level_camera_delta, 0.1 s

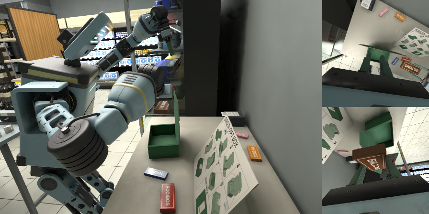R -11 259 718, 15 74 66, -98 4 19, 57. L 55 68 1012, 26 97 0, 2 0 -100, 25. Base. Camera 604, -3 35 94, 100 7 0

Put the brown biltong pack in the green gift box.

R468528531499496501490 L500500500 B500500500
